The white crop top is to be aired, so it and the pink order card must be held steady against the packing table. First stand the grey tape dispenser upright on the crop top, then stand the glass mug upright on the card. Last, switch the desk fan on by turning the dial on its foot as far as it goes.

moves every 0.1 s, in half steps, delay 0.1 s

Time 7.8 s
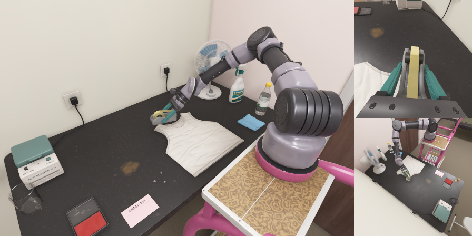C536 R490673476428566480474500597054e602565472

R605494453500536500500
R605498453500536500500
R605502453500536500500
R601510455500536500500
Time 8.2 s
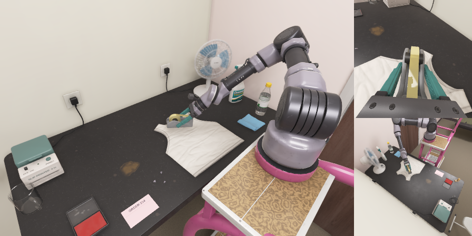C536 R509673469425566498497500600054e629566466

R597518456500534500500
R579534464500526500500
R555546475500516500500e561562468
R528550484e528556484
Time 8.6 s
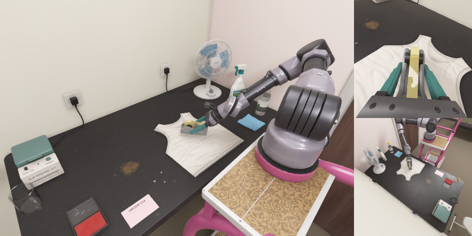C536 R525680462426566512516500599054e648578457

R513542494500502500500e509544495
R503528497e502530499
R501514497
hold
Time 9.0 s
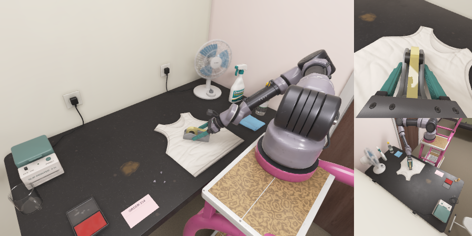C536 R527688461426566513517501598054e650585456

hold
hold
R499500498502502499526
hold
hold
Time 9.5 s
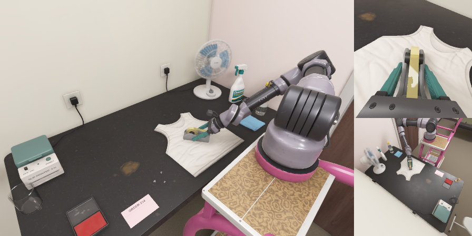C536 R527688461426566514518500598062e650585456

hold
R499494498
R503476497
R509454497
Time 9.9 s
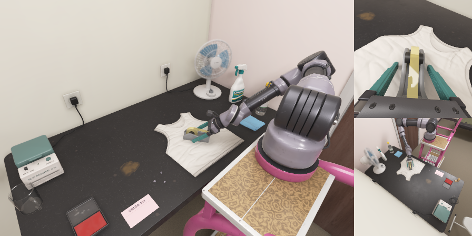C536 R527686461426566514518500598080e650584456

R515430495
R512416492
R490416476499500498500
R463426460499502498460
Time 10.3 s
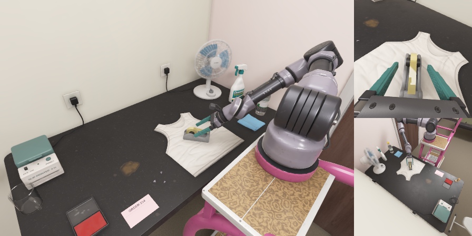C536 R529671459427567514518500598080e651568454

R436452442498502494500
R421474436496504489500
R411488431497504484500
R413492433498506482500e340468557
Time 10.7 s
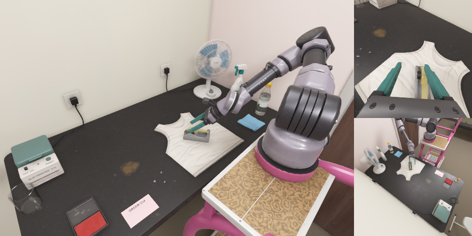C536 R514664447432572514521500598040e630561464

R413494431496504482500e325464545
R411494431495504480500e319460528
R413496431495504480500
R413498433495506480500
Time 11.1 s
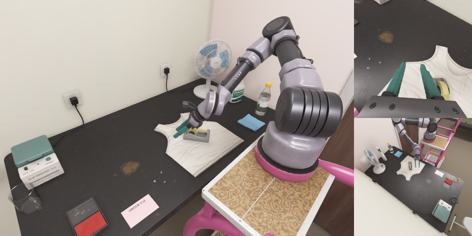C536 R496664433443581514524500597040e594554470

R415498432495506480500
R413498431496504482500
R412498429497504486500e354478462
R413500431496504489500e369490458
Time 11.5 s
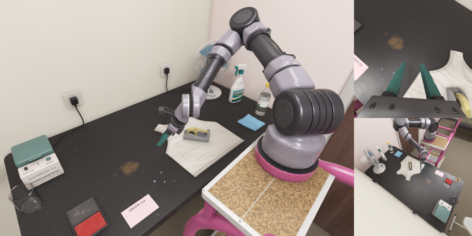C536 R478664419454588513528500596040e560547464

R413500433497504491500e380496452
R411498431498504494500e388500450
R411498431499506498500e396510449
R409500432e403516447
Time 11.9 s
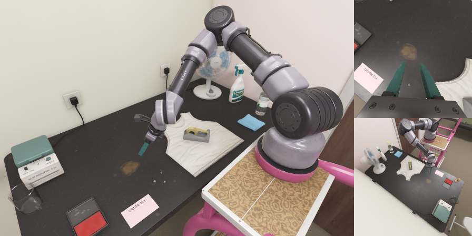C536 R459664405459590513531500595040e536547454

R410502434501504504500e410522446
R410500434503504508500e415526445
R407500433504506511500e419530443
R408500434505504515500e423534442
